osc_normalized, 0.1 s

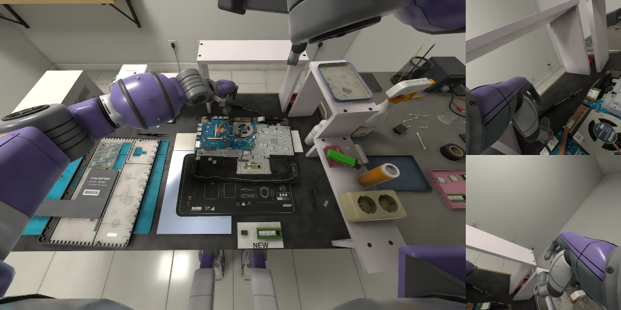R 480 -123 337, 39 -17 -91, 84 -35 42, 17, tips 16 24 106, 17 70 108, 6 44 74, -10 40 66. L 607 3 55, 10 -22 -97, -89 42 -19, 17, tips 17 -24 106, 17 -70 107, 6 -43 74, -10 -40 66. Base. Head 0 63. Camera 165 0 500, 45 0 -89, 0 -100 0

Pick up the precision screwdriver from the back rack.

[0.003, 0.000, 0.001, 0.004, -0.003, -0.001, 0.63, 0.000, 0.000, 0.000, 0.000, 0.000, 0.000, 0.000, 0.000, 0.000, 0.000, 0.000, 0.000, 0.065, -0.048, -0.030, 0.011, 0.005, 0.022, 0.63, 0.000, 0.000, 0.000, 0.000, 0.000, 0.000, 0.000, 0.000, 0.000, 0.000, 0.000, 0.000, 0.000, 0.000, 0.000, 0.000, 0.000]
